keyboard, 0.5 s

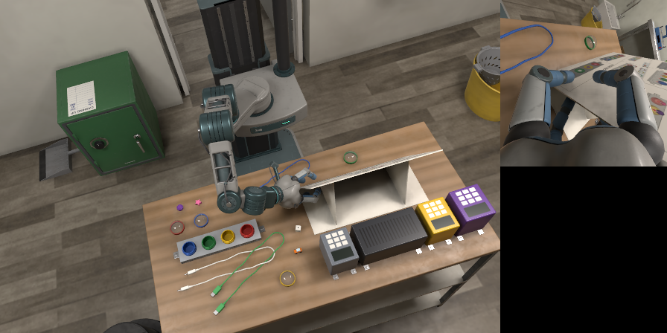R 51 1304 719, 67 58 47, 66 -17 -73, 52, tips 0 -35 157, 35 0 158, 0 36 157, -36 0 157. Base. Camera 2186, -10 84 53, 99 12 0

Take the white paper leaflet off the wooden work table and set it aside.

> d1 x8 thumb 0 4 0 index -5 0 0 middle 0 -4 0 ring 4 0 0
